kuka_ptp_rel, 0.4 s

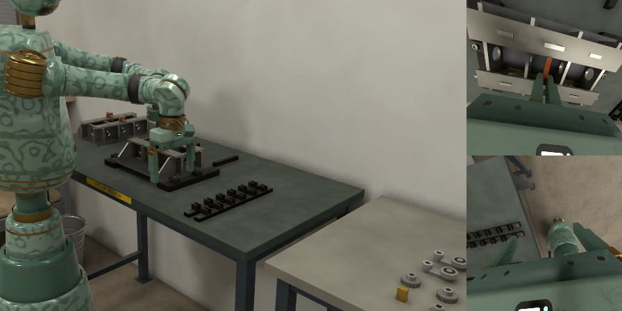R joints 82 -20 79 108 -37 -124 17, 392 -446 188, 0 0 -100, -86 -50 0, 110. L joints 78 25 -85 98 -140 109 66, 450 85 115, 1 0 -100, 50 -86 0, 7. Torso joints 409. Base. Camera 173 -1655 650, 29 90 -32, 96 -29 3

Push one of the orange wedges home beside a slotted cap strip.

R: PTP_REL {A1 0.00, A2 0.05, A3 0.02, A4 -0.08, A5 0.01, A6 0.01, A7 0.02}
L: PTP_REL {A1 0.16, A2 -0.62, A3 -0.26, A4 -1.41, A5 0.11, A6 0.16, A7 -0.29}
L: GRIP(0.0)
